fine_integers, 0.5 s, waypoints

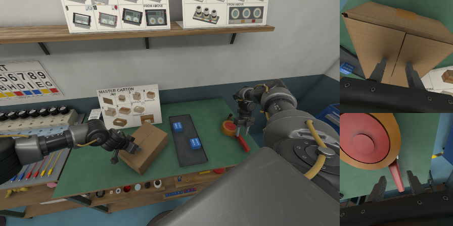R 310 -694 67, -35 13 -93, -35 -94 0, 50. L 528 -46 120, 19 -38 -90, 89 45 0, 46. Base. Head -29 45. Camera 119 -39 755, 61 -34 -71, -49 -87 0
31004,-69421,6691,-29748,5307,5773,4979,52772,-4571,11966,14467,23369,-3215,4578,0,0,0,-5098,7904

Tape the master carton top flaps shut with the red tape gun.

29509,-68815,1691,-29728,5283,5728,4979,52773,-4574,11371,14533,23414,-3199,4612,4,-2,-1,-5027,7902
